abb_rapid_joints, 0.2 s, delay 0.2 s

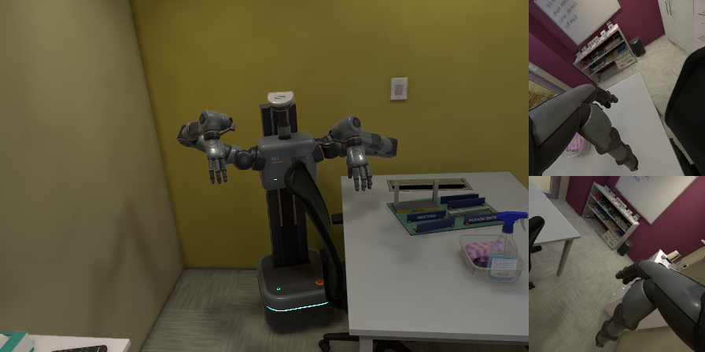R joints 22 121 14 114 113 -76 35, 481 -331 1118, 0 0 -100, 100 0 0, 96, tips 17 -13 122, 29 106 123, 6 107 125, -18 107 121. L joints 74 67 -37 114 73 -97 57, 580 178 1048, 0 0 -100, -100 0 0, 96, tips 17 13 122, 29 -106 123, 6 -107 125, -18 -107 121. Torso joints 468. Base. Camera 1985 -307 1722, -92 9 -39, 13 99 -9
T_ROB_R: MoveAbsJ [22.5,120.8,13.5,114.1,113.4,-76.5,35.0], vmax, fine, tool0;
T_ROB_R: g_MoveTo 96.0;
T_ROB_R: Set_thumb [16.8,-12.7,121.9];
T_ROB_R: Set_index [29.1,106.0,123.5];
T_ROB_R: Set_middle [5.6,107.0,124.6];
T_ROB_R: Set_ring [-18.0,106.8,121.1];
T_ROB_L: MoveAbsJ [74.1,67.3,-37.2,113.9,72.6,-97.4,56.8], vmax, fine, tool0;
T_ROB_L: g_MoveTo 96.0;
T_ROB_L: Set_thumb [16.9,12.7,122.0];
T_ROB_L: Set_index [29.1,-106.0,123.5];
T_ROB_L: Set_middle [5.6,-106.9,124.6];
T_ROB_L: Set_ring [-18.0,-107.0,121.0];
Set_torso [468.1];
Set_base [0.0,0.0,0.0];

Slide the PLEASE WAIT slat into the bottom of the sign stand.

T_ROB_R: MoveAbsJ [22.1,121.7,14.0,113.5,114.4,-76.2,34.6], vmax, fine, tool0;
T_ROB_L: MoveAbsJ [74.3,67.1,-36.7,113.6,72.7,-98.0,56.5], vmax, fine, tool0;
Set_torso [457.0];
